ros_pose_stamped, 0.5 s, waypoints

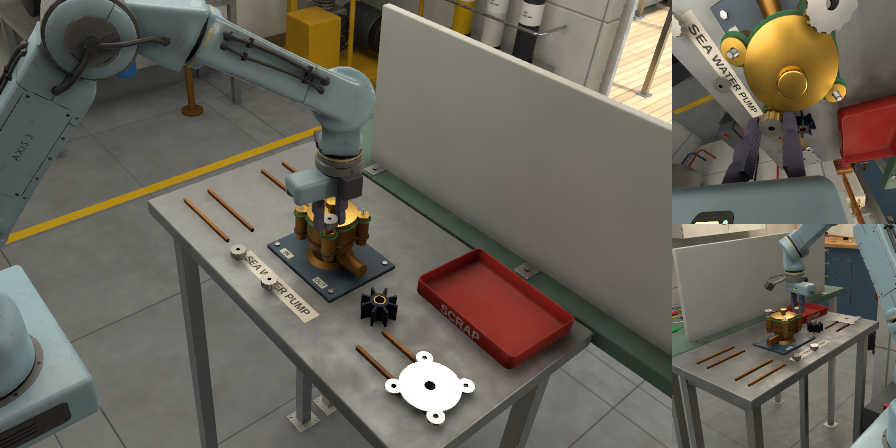R 561 -196 118, 0 0 -100, 98 -18 0, 25. Base. Camera 31 -811 717, 52 60 -60, 78 -63 4
pose: {position: {x: 0.5605, y: -0.1958, z: 0.1185}, orientation: {x: 0.767, y: 0.642, z: 0.001, w: 0.002}}
gripper: {position: 0.0248}
base: {forward: 0.0000, left: 0.0000, turn_left: 0.000}

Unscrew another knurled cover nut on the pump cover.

pose: {position: {x: 0.5552, y: -0.1835, z: 0.1196}, orientation: {x: 0.305, y: 0.952, z: 0.000, w: 0.002}}
gripper: {position: 0.0153}
base: {forward: 0.0001, left: 0.0000, turn_left: 0.000}
